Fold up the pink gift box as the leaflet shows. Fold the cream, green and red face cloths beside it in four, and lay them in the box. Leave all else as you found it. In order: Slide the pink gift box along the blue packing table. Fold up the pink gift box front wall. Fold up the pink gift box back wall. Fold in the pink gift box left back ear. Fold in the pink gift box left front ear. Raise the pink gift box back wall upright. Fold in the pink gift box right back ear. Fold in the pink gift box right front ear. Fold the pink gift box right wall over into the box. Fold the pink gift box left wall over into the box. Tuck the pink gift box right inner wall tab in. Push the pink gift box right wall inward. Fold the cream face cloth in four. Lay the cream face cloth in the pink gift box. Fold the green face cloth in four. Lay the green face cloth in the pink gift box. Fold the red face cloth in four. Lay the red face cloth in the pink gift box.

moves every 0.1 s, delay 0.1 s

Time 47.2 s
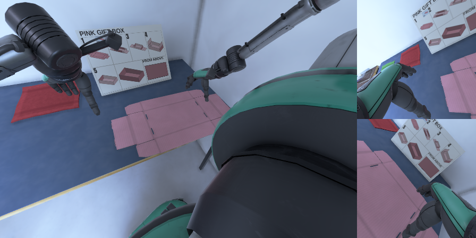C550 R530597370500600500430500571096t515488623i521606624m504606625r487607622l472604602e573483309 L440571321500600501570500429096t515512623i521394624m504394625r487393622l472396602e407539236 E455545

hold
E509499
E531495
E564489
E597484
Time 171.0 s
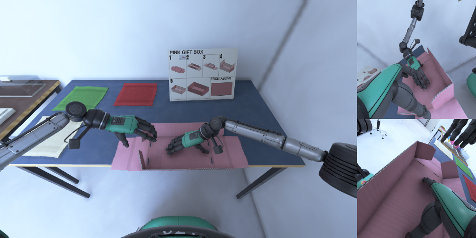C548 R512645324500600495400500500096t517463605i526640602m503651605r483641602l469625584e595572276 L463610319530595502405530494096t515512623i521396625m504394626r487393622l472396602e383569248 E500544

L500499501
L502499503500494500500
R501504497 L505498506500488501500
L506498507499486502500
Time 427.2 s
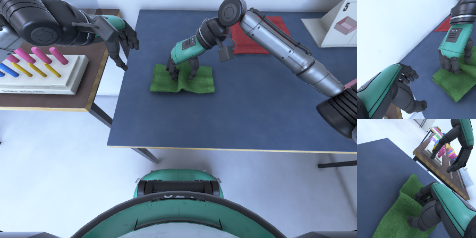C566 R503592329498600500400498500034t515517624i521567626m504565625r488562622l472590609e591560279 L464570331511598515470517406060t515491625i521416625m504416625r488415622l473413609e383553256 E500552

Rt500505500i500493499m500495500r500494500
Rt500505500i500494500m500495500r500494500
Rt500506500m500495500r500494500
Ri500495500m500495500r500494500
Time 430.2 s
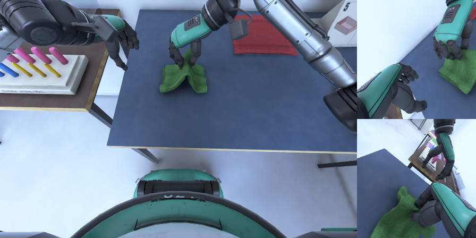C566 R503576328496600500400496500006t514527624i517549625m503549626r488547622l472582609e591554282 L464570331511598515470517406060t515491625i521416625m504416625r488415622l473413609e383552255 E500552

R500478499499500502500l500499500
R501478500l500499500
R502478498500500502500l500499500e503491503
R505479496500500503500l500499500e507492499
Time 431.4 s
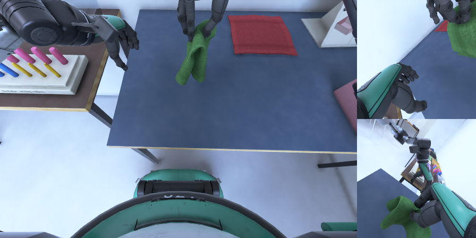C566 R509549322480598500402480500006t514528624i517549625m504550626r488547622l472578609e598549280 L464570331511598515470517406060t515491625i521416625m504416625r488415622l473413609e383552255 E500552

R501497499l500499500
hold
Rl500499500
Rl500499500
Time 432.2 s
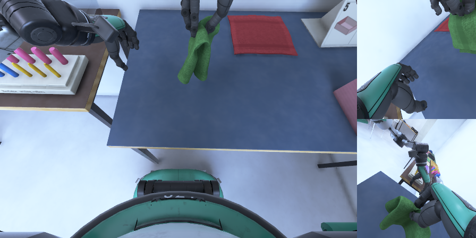C566 R509548322479598500402479500006t514528624i517549625m504550626r488547622l473575609e598548280 L464570331511598515470517406060t515491625i521416625m504416625r488415622l473413609e383552255 E500552

Rl500499500
Rl500499500
hold
Rl500499500
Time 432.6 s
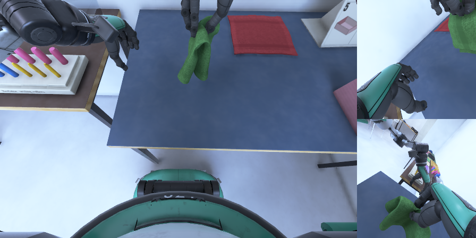C566 R509548322479598500402479500006t514528624i517549625m504550626r488547622l472574609e598548280 L464570331511598515470517406060t515491625i521416625m504416625r488415622l473413609e383553255 E500552

Rl500499500
Rl500499500
Rl500499500
Rl500499500 B500499500
Rl500499500 B499495500
Rl500499500 B498487500
Rl500499500 B497478500
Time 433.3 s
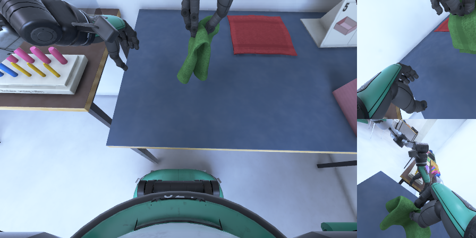C566 R509548322480598500402480500006t514528624i517549625m504550626r488547622l472572609e599548279 L464570331511598515470517406060t515491625i521416625m504416625r488415622l473413609e384552255 E500552

Rl500499500 B497469500
Rl500499500 B496462500
Rl500499500 B495456500
Rl500499500 B493450500
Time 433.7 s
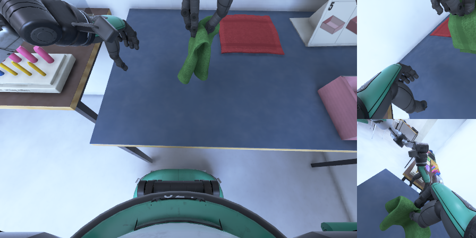C566 R509548322480598500402480500006t514528624i517549625m504550626r488547622l472571609e598548279 L464570331511598515470517406060t515491625i521416625m504416625r488415622l473413609e384552255 E500552

Rl500499500 B493445500
B493441500
Rl501499500 B493439500
B492438500
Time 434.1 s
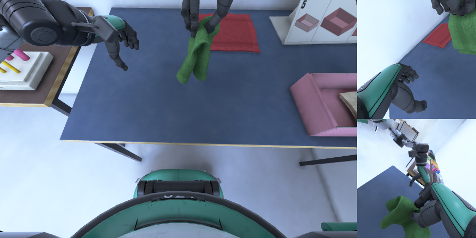C566 R509548322479598500402479500006t514528624i517549625m504550626r488547622l472570609e598548280 L464570331511598515470517406060t515491625i521416625m504416625r488415622l473413609e383552255 E500552

Rl500499500 B492438500
B492439500
Rl500499500 B493442500
B494446500
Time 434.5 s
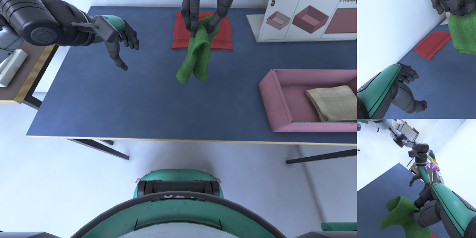C566 R509548322479598500402479500006t514528624i517549625m504550626r488547622l472569609e598548280 L464570331510598515470517406060t515491625i521416625m504416625r488415622l473413609e383553256 E500552

Rl500499500 B494451500
Rl500499500 B495456500
B495463500
Rl500499500 B496471500
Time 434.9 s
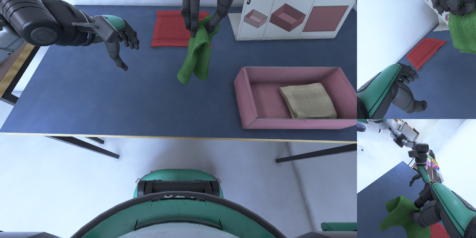C566 R509548322479598500402479500006t514528624i517549625m504550626r488547622l472568609e596548280 L464570331510598515470517406060t515491625i521416625m504416625r488415622l473413609e381553256 E500552

Rl500499500 B497480500
B499489500
Rl500499500
hold
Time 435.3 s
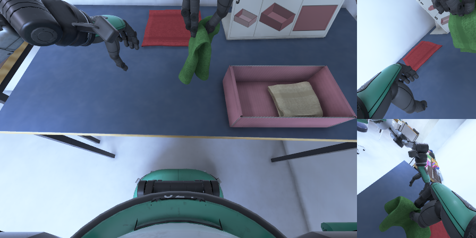C566 R509548322479598500402479500006t514528624i517549625m504550626r488547622l472567609e598548280 L464570331510598515470517406060t515491625i521416625m504416625r488415622l473413609e383553255 E500552

Rl500499500
Rl500499500
hold
Rl500499500
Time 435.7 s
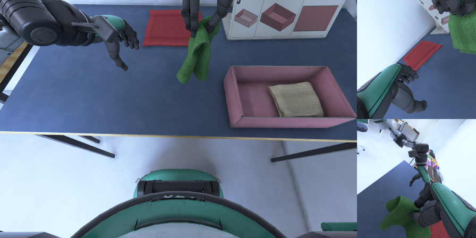C566 R509548322479598500402479500006t514528624i517549625m504550626r488547622l472566609e598548280 L464570331511598515470517406060t515491625i521416625m504416625r488415622l473413609e383552255 E500552

Rl501499500
Rl501499500
Rl500499500
hold
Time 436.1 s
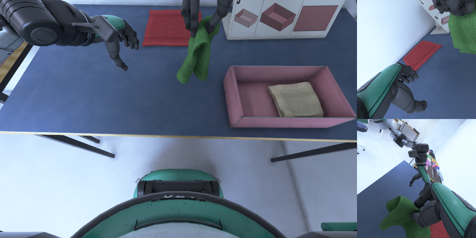C566 R509548322479598500402479500006t514528624i517549625m504550626r488547622l473565609e598548280 L464570331511598515470517406060t515491625i521416625m504416625r488415622l473413609e383553255 E500552

Rl500499500
Rl500498500
hold
hold
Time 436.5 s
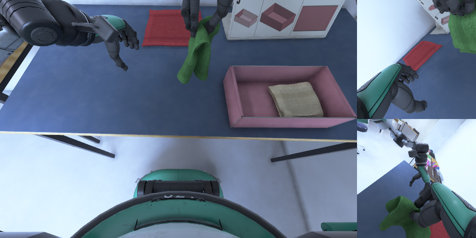C566 R509548322479598500402479500006t514528624i517549625m504550626r488547622l472563609e598548280 L464570331511598515470517406060t515491625i521416625m504416625r488415622l473413609e383553255 E500552

Rl501498500
hold
hold
Rl500499500
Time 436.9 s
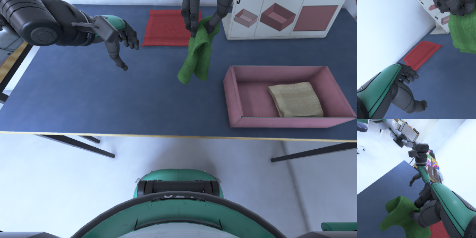C566 R509548322479598500402479500006t514528624i517549625m504550626r488547622l473562609e598548280 L464570331511598515470517406060t515491625i521416625m504416625r488415622l473413609e383553255 E500552

hold
Rl500499500
R503501496500500501500l500498500
R510504487500499503500
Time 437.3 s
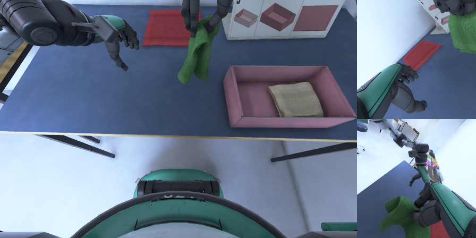C566 R510548321479598500402479500006t514528624i517550625m504550626r488547622l472561609e599549279 L464570331511598515470517406060t515491625i521416625m504416625r488415622l473413609e383552255 E500552

R516507480500498506500
R519509477500497507500l501498499
R519510476500497506500
R518509477499497506500
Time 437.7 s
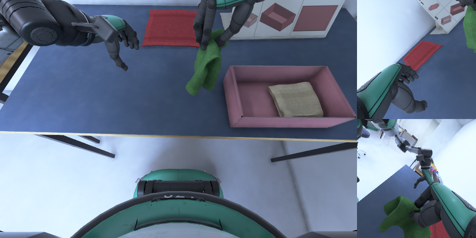C566 R516551314471596500404471497006t514529624i517550625m504550626r488547622l472559609e606552271 L464570331511598515470517406060t515491625i521416625m504416625r488415622l473413609e383552255 E500552

R518509480499497506500
R520509486499497506500l500501500
R521510492499498506500
R522510494499498505500
